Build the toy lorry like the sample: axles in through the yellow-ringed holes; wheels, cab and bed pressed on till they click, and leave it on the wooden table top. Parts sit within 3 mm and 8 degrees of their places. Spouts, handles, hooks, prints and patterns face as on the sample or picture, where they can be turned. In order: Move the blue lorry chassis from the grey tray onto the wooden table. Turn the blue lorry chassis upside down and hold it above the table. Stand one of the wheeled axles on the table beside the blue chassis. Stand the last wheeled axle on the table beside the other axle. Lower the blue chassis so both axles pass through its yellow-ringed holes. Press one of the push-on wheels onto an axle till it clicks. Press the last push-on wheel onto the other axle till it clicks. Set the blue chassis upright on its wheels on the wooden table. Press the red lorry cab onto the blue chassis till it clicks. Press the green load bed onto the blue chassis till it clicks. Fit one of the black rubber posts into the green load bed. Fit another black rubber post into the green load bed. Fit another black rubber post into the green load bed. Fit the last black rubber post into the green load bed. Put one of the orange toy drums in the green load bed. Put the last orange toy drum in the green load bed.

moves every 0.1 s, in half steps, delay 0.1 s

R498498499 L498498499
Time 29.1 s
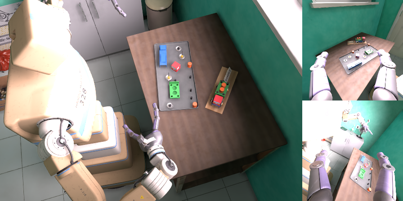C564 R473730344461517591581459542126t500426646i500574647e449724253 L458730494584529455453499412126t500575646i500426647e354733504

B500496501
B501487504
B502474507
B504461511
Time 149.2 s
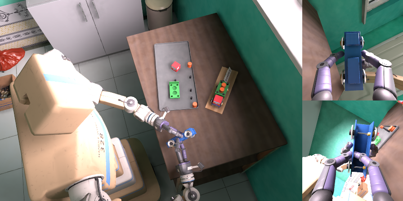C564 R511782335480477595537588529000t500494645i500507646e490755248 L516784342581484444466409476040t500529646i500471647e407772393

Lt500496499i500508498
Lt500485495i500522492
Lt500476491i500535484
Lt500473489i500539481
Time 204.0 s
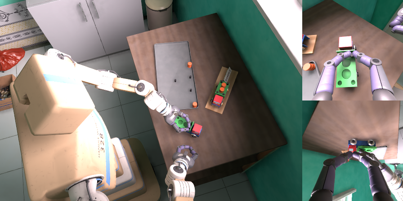C564 R522786328529571564409500542000t500492645i500506646e505720228 L523796356565568468455501411001t500507645i500490645e426762404

L485484507
hold
hold
hold
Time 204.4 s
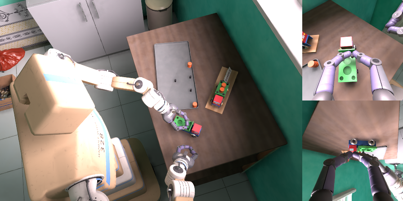C564 R522786328529571564409500542000t500492645i500506646e505720228 L521793357565568468455501411001t500507645i500490645e425763404

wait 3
Ri500496499 L503502497501500498500
L509508495501502498500
L511510495501502498500
L509506495
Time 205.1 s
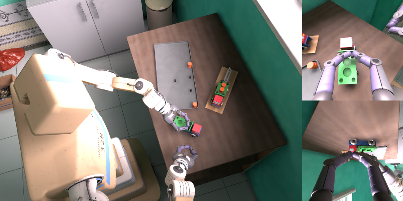C564 R522786328529571564409500542000t500492645i500506646e505720228 L522794356566568468454502411001t500507645i500490645e425763404

L503504497
L499504498
L496506501
L499506502
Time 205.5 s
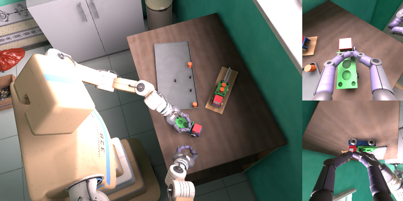C564 R522786328529571564409500542000t500492645i500506646e505720228 L524796355566568468454503411001t500507645i500490645e426762404

L499506502
L496506501
L496508501e504496507
L497512503e504496507
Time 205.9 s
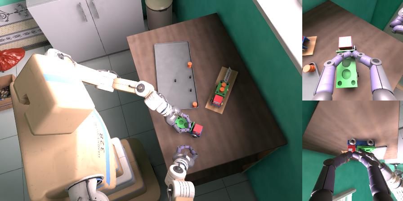C564 R522786327529571564409500542000t500492645i500506646e505720228 L524796355566567468454503411001t500507645i500490645e426762404

hold
hold
hold
L491496505
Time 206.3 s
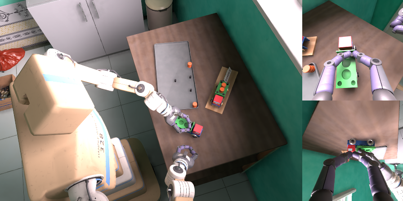C564 R522786327529571564409500542000t500492645i500506646e505720228 L524797355567567468454503411001t500507645i500490645e426762405

L487484506502502501500
L484478509
L482476510
L485484507
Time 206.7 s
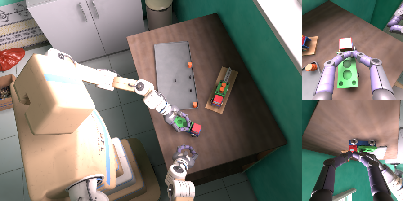C564 R523786328529571564409500542000t500492645i500506646e505720228 L522795356566568468453504412001t500507645i500490645e426762405

hold
hold
hold
hold
hold
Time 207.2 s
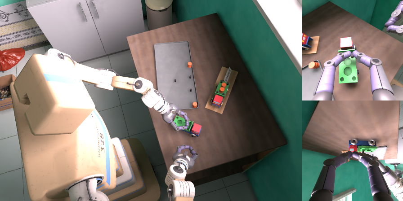C564 R522786328529571564409500542000t500492645i500506646e505720228 L521793357566568468453504412001t500507645i500490645e425762406

hold
L504502499
L509508495
L511510495
L507506496502502499500
L503504497
